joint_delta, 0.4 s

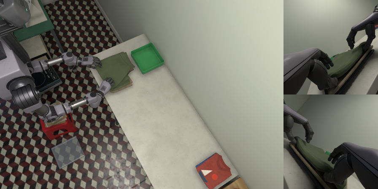R joints -5 -3 87 78 -32 -85, 500 -85 64, 55 37 -75, 65 38 66, 36, tips 15 21 124, 23 72 125, 5 72 125, -13 72 121, -33 72 110. L joints -8 -6 90 74 -28 -84, 488 81 64, 57 -33 -75, -67 33 -66, 35, tips 15 -22 124, 23 -72 125, 5 -72 125, -13 -71 121, -33 -73 110. Torso joints 598. Base. Camera 292 -809 1641, 23 30 -93, 87 -49 6

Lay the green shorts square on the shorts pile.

R469494537473495524499t500500500i500501499m500500500r500501500l500500500 L470495535476490521499t500501500i500500500m500500500r500500500l500500500
